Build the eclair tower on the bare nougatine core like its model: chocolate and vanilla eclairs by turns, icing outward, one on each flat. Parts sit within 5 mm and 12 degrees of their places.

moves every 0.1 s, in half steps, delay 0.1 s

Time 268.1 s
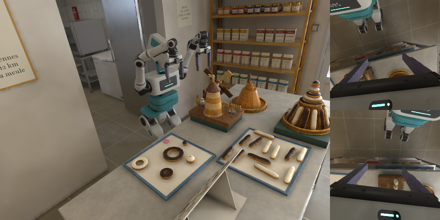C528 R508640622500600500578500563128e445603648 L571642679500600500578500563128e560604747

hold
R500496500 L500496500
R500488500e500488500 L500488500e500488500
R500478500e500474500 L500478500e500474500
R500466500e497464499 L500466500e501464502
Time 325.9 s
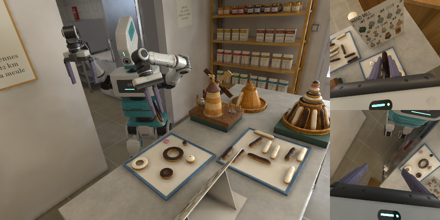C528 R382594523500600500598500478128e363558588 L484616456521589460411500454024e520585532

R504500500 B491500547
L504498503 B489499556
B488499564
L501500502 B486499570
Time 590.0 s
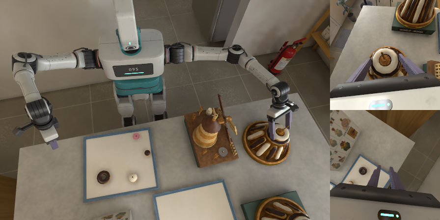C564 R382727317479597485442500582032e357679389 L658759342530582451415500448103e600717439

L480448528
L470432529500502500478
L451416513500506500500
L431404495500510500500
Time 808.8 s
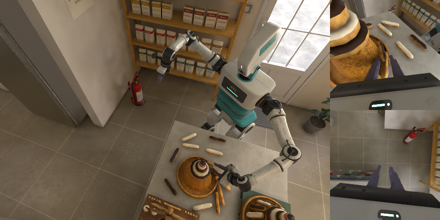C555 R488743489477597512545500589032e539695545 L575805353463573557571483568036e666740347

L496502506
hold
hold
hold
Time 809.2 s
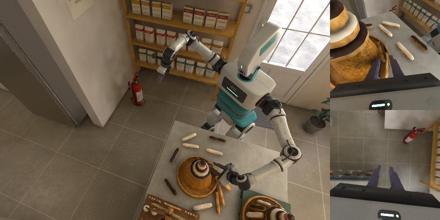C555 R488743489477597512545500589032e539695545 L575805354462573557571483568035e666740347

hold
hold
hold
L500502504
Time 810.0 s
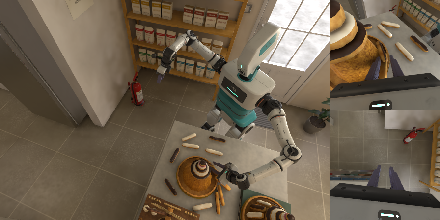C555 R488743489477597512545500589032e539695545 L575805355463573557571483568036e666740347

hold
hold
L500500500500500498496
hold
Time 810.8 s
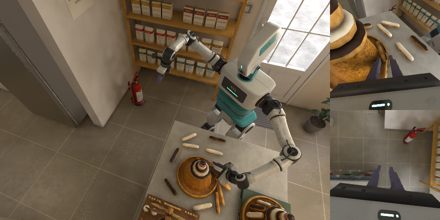C555 R488743489477597512545500589032e539695545 L575806355463573557571482568027e666740347

L500500500500500500496
hold
L500500500500500500496
hold
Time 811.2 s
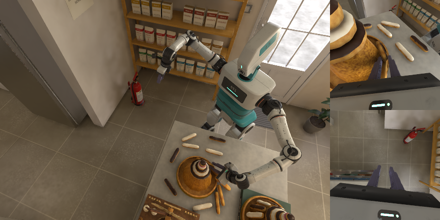C555 R488743489477597512545500589032e539695545 L575806355463573557571483568022e666740347

L500500500500500500496
hold
L500500500500500500496
hold
hold
L500500500500500500514
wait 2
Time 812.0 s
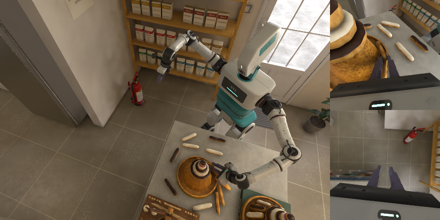C555 R488743489477597512545500589032e539695545 L575806355463573557571483568019e666740347

hold
hold
hold
hold
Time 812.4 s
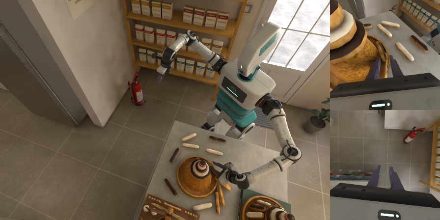C555 R488743489477597512545500589032e539695545 L575806355463573557571483568033e666740347

hold
L500500500486490505500
L500500500473480511500
L500496500467476516500
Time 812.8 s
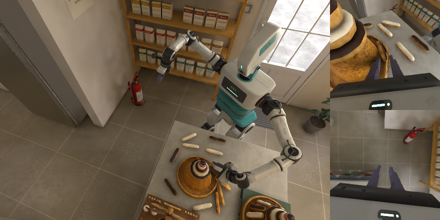C555 R488743489477597512545500589032e539695545 L575806355458576550568489573033e674738348

L498496500469478514500
L498498500480486507500
L498498500494496502500
L500500500
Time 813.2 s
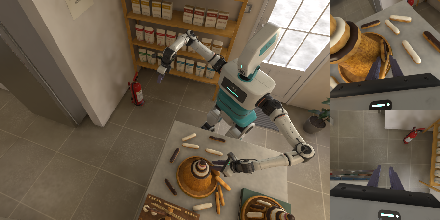C555 R488743489477597512545500589032e539695545 L574805356447579529558509581033e683737349

hold
hold
L500502502508500500500
L498504504516498499500
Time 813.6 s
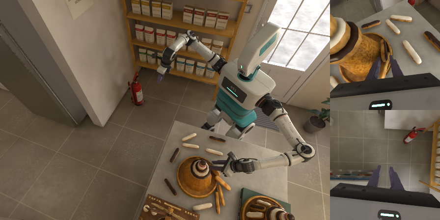C555 R488743489477597512545500589032e539695545 L574805356447579531558508581033e682737349

L496504504520498499500
L496502504518498499500
L494500504510500499500
L492500506
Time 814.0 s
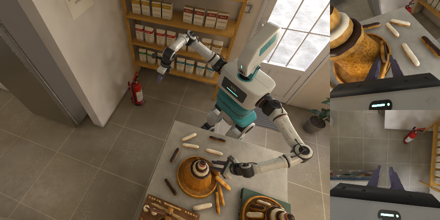C555 R488743489477597512545500589032e539695545 L574806356447575540557496582033e680739348

L492500506
L494500504
hold
hold
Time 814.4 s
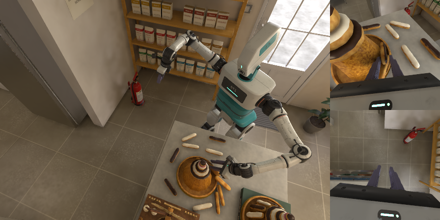C555 R488743489477597512545500589032e539695545 L572806358447575540557496582033e679739348

L500500500500500500496
hold
hold
L500500500500500500496
hold
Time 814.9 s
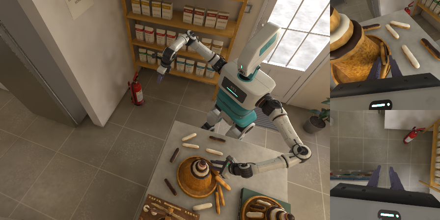C555 R488743489477597512545500589032e539695545 L572806358447575540557496582025e679739348

L500500500500500500496
hold
L500500500500500500496
hold
hold
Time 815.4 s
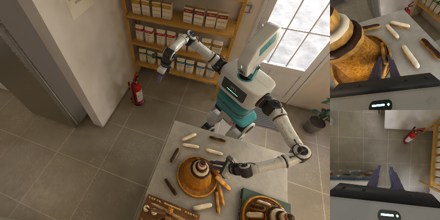C555 R488743489477597512545500589032e539695545 L572806358447575540557496582021e679739348

L500500500500500500496
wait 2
L500498500500500500496
hold
L502494498
L506490498
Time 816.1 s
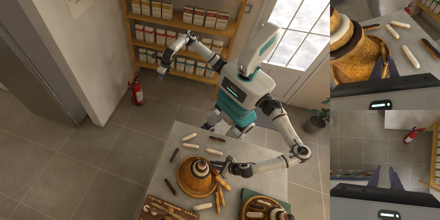C555 R488743489477597512545500589032e539695545 L572806358448575540557496582020e679739348

L510484497
L516480499
L522474501
L528470503
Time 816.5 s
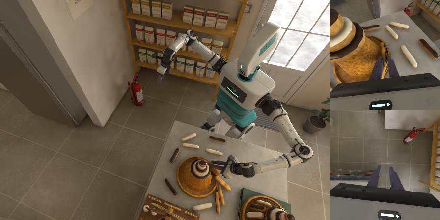C555 R488743489477597512545500589032e539695545 L575802357447575540557496582019e683738349

L538472506
L542478506
L526488505
L508496502502500500500
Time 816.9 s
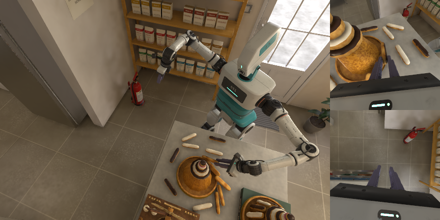C555 R488743489477597511545500589032e539695545 L583797358447575540557497582020e691738351

hold
hold
hold
L516498497
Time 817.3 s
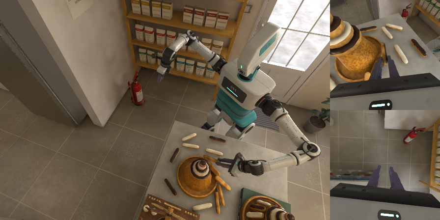C555 R488743489477597512545500589032e539695545 L583796358447575541557496582020e691738351

L532494496500502500500
L544490494500514498500
L544490492502528494500
L536494490501542490500e455486486
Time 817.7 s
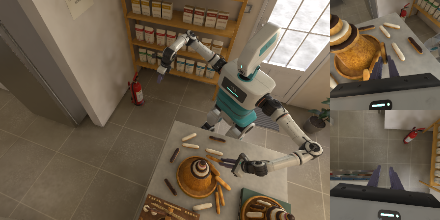C555 R488743489477597511545500589032e539695545 L590795357451575544563495578020e693738352

L526498493499554486500e423482478
L518498491497560486500e405480479
L517500487497562484500
L531498478495562484500
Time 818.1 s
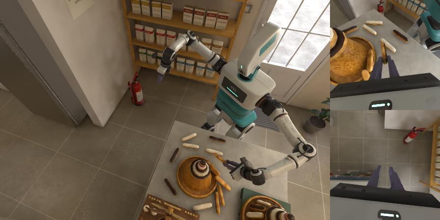C555 R488743489477597512545500589032e539695545 L596794355479579558588488547020e674734348

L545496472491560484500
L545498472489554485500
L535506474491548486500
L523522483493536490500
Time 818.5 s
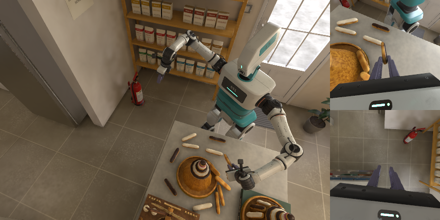C555 R488743489477597512545500589032e539695545 L604794349513582555598479507020e659732348

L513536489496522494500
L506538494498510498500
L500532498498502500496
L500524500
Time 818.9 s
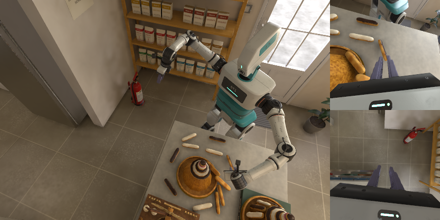C555 R488743489477597512545500589032e539695545 L607801347524583551597476494016e656735348

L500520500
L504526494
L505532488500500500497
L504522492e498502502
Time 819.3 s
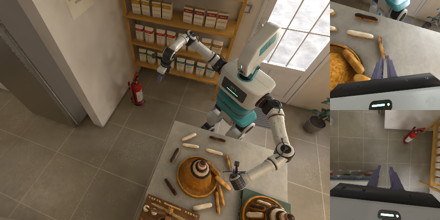C555 R488743489477597511545500589032e539695545 L607806346524583550597476494008e655737348

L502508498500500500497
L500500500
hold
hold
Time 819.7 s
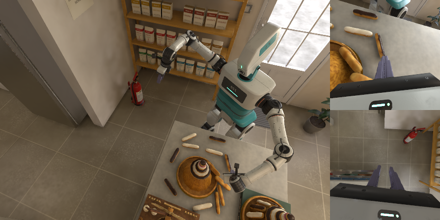C555 R488743489477597512545500589032e539695545 L608808345524583550597476494000e655737348

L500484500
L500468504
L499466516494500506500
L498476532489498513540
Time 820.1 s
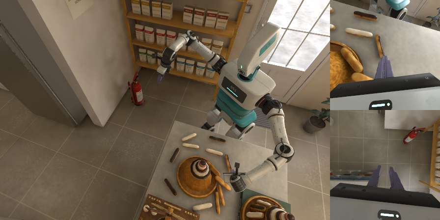C555 R488743489477597512545500589032e539695545 L607804346524583550597476494000e658734348

L495494550483496517540
L489510565479494521540
L489506567477492523536
L493498560479490521500
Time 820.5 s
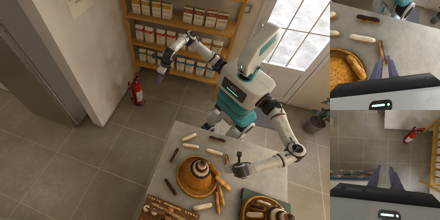C555 R488743489477597512545500589032e539695545 L606803358510592537599489500039e674733348

L496512542485492517500
L499530526493496510500
L501526512498498504500
hold
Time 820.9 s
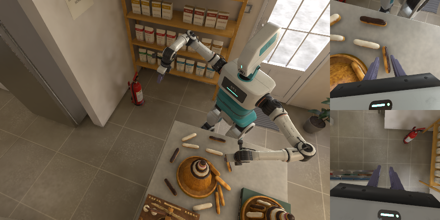C555 R488743489477597512545500589032e539695545 L605807366498596528600500505043e681734349

hold
hold
hold
L500502498
L500506498498498498500
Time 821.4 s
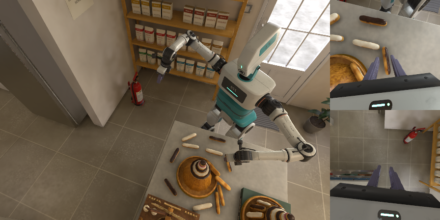C555 R488743489477597512545500589032e539695545 L606807366498596528600500505043e681734349

L500522498
L500538500
L500540500e492506498
L498534500e492502498
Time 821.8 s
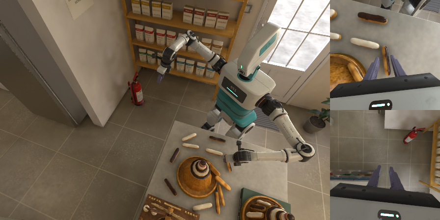C555 R488743489477597512545500589032e539695545 L606813366499596527600499506043e680735349

L496524500e492502498
L494512498e492504498
L490502499e490500499
L488496499e488498499
